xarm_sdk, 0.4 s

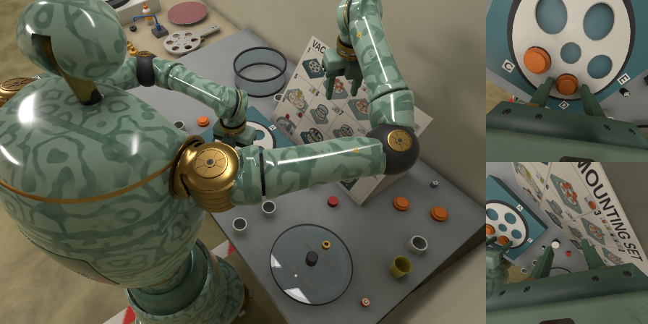R 481 -376 261, 0 -1 -100, 53 -85 1, 54. L 323 -142 71, 1 0 -100, 0 -100 0, 54. Base. Camera -178 -450 842, 51 29 -81, 43 -90 -6
right.set_servo_cartesian([480.6, -375.8, 260.9, 179.4, 0.2, 32.3])
right.set_gripper_position(415)
left.set_servo_cartesian([323.2, -142.4, 71.0, -180.0, -0.4, 0.0])
left.set_gripper_position(414)
base.move(0.0, 0.0, 0.0)

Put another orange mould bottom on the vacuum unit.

right.set_servo_cartesian([480.7, -375.6, 260.8, 179.4, 0.3, 32.3])
left.set_servo_cartesian([340.7, -113.5, 105.4, -179.9, -0.5, 0.0])
left.set_gripper_position(476)
base.move(0.2, -0.1, 0.0)
